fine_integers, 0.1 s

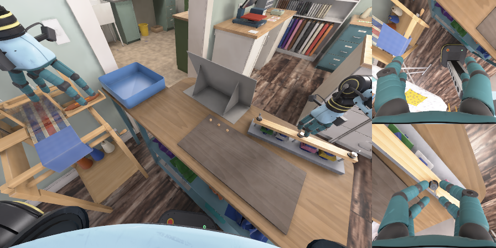R 512 -484 124, 0 -1 -100, 33 -94 1, 18, tips 19 -17 131, 19 18 131, -19 17 131, -19 -17 131. L 362 359 363, 0 0 -100, 0 -100 0, 112, tips 19 66 131, 19 -66 131, -19 -66 131, -19 66 131. Base. Camera 128 8 579, 62 7 -78, 11 -99 0
51223,-48359,12410,30895,5325,-27,1848,1868,-1708,13108,1857,1760,13100,-1857,1746,13095,-1857,-1702,13134,36247,35914,36338,-31416,-7,-5,11170,1857,6610,13104,1857,-6609,13104,-1857,-6608,13104,-1857,6614,13101,0,0,0

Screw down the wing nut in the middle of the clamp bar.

51132,-48402,11144,29979,9183,-28,1872,1867,-1746,13118,1857,1741,13092,-1857,1719,13087,-1857,-1693,13139,36266,35901,36320,-31418,-9,-19,11170,1857,6610,13104,1857,-6609,13104,-1857,-6608,13104,-1857,6614,13101,7,-2,0
